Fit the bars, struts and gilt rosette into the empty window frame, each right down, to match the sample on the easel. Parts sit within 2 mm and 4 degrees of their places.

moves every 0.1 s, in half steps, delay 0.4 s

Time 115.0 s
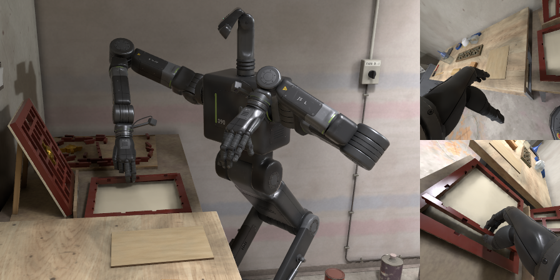C518 R435658622501600509517509402007t515535624i524557625m506558625r490543556l478541551e416561703 L522609546500600500569500572096t515512623i521394624m504394625r487393622l472396602e603596532

R502502492
R502504492498500498500
R502504492
R502504492494500496500
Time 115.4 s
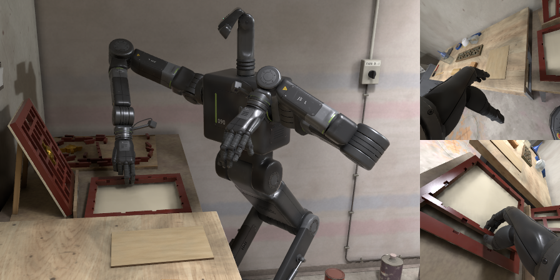C518 R435659622499600509517509402007t515535624i524557625m506558625r490543556l478541551e416562702 L522609546500600500569500572096t515512623i521394624m504394625r487393622l472396602e603596532

R502504494492500496500
R502504496490502498500
R502504498492504500500i499494498m500497499
R500500502492502500500
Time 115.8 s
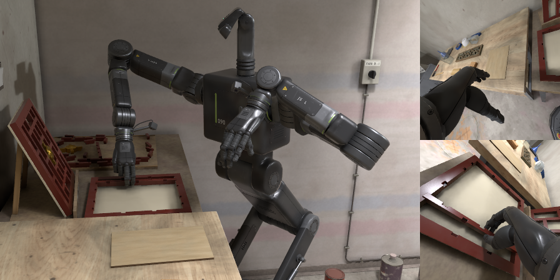C518 R435660621499600507517508402007t515535624i524557625m506558625r490543556l478541551e415563700 L522609546500600500569500572096t515512623i521394624m504394625r487393622l472396602e603596532

R498500508490500500500
R500502508
R500504504
hold
